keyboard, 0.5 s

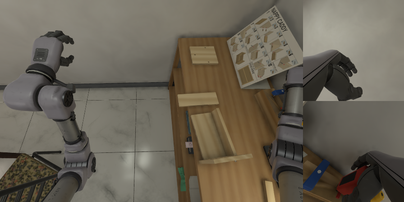R 705 576 255, -1 99 -15, 100 1 -1, 66, tips 15 6 124, 24 87 125, 5 88 126, -14 88 122, -37 88 109. L -293 358 362, -4 68 74, -9 73 -68, 36, tips 15 -21 124, 23 -72 126, 5 -73 125, -13 -73 122, -34 -73 109. Base. Head 0 66. Camera 1528, 0 91 41, 100 0 0

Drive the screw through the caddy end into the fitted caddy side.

R> x11 thumb 0 6 0 index 0 -5 0 middle 0 -5 0 ring 0 -5 0 little 1 -5 0
